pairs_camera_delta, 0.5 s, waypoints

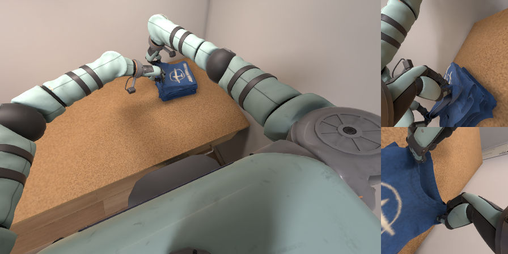R -168 -335 655, 14 -13 98, -91 37 18, 0, tips 16 37 103, 19 47 105, 7 43 104. L -143 -220 598, 10 9 99, -92 39 6, 0, tips 14 -40 102, 18 -47 105, 4 -44 104. Base. Camera 1393, 3 -42 -91

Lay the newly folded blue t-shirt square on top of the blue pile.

R: position x=-1 y=-1 z=-1 thumb thumb_x=+2 thumb_y=+31 thumb_z=-20 index index_x=-3 index_y=-25 index_z=-14 middle middle_x=-3 middle_y=-10 middle_z=-5 | L: position x=-1 y=+1 z=-1 rotation rx=+0.2 ry=+0.8 rz=-0.3 thumb thumb_x=+4 thumb_y=-29 thumb_z=-19 index index_x=-2 index_y=+26 index_z=-14 middle middle_x=+1 middle_y=+9 middle_z=-5 | base forward=+0 left=+0 turn_left=+0.0
